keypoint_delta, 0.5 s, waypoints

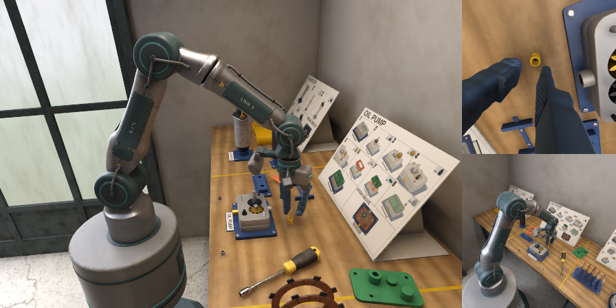R 137 526 722, 1 100 0, -86 1 51, 24. Base. Camera 569, -3 42 91, 100 7 0

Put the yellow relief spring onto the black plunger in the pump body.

R497530492 B500500500
